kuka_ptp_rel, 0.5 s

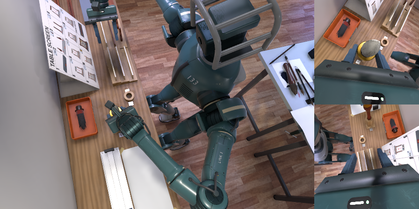R joints 125 72 -100 108 -43 84 -48, 380 -233 276, 0 61 -79, 100 -1 -1, 61. L joints 122 47 -115 119 -64 42 -11, 423 61 180, 18 -59 -79, -95 -30 1, 51. Torso joints 303. Base. Camera 423 352 986, -20 -32 -92, -95 30 10

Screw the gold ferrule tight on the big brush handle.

R: PTP_REL {A1 0.01, A2 -0.06, A3 0.01, A4 0.01, A5 0.00, A6 -0.02, A7 0.06}
L: PTP_REL {A1 -11.44, A2 -2.79, A3 10.62, A4 -13.25, A5 15.14, A6 17.02, A7 -36.21}
L: GRIP(41.4)
